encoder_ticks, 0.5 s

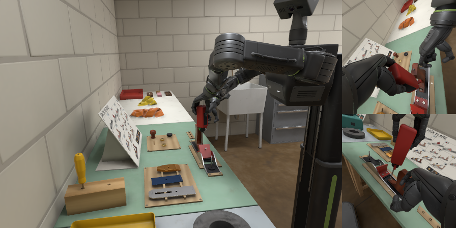R joints 33 71 -59 129 63 -40 29, 380 -161 971, -18 29 -94, 84 54 0, 18, tips 14 18 90, 14 61 92, 5 37 62, -8 34 56, -18 33 50. L joints 104 17 -115 116 52 -50 82, 436 -74 1057, -2 -5 -100, -79 61 -1, 35, tips 6 -14 104, 18 -61 105, 5 -63 105, -11 -62 103, -24 -58 92. Torso joints 828. Base. Camera 483 1016 1357, 10 -96 -27, -100 -9 -3
2420,2854,1371,3512,2765,1591,2373,18,14,18,90,14,61,92,5,37,62,-8,34,56,-18,33,50,3230,2240,745,3372,2643,1484,2984,35,6,-14,104,18,-61,105,5,-63,105,-11,-62,103,-24,-58,92,828,0,0,2048

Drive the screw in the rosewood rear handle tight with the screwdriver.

2419,2853,1371,3511,2764,1591,2373,18,14,18,90,13,61,92,5,36,62,-8,34,56,-18,33,50,3259,2240,747,3375,2672,1489,2978,20,14,-58,85,17,-38,97,4,-49,101,-10,-54,101,-23,-58,91,828,0,0,2048
